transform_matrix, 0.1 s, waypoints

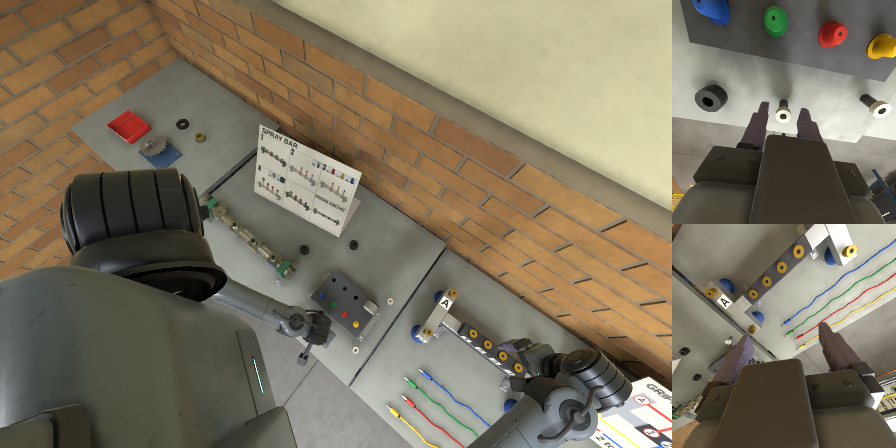R 562 -151 311, 0 0 -100, 0 -100 0, 94. L 152 115 45, 0 0 -100, 47 -88 0, 42. Base. Camera 183 55 1046, 15 37 -91, 92 -38 0
right matrix: 1.000 0.000 0.000 0.562 0.000 -1.000 0.000 -0.151 0.000 0.000 -1.000 0.311; gripper: 0.094
left matrix: 0.883 0.470 -0.002 0.152 0.470 -0.883 -0.002 0.115 -0.003 0.001 -1.000 0.045; gripper: 0.042
base: 0.000 0.000 0.000

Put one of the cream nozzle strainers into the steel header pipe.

left matrix: 0.883 0.470 -0.001 0.152 0.470 -0.883 -0.002 0.115 -0.002 0.001 -1.000 0.045; gripper: 0.012
base: 0.001 0.000 0.001
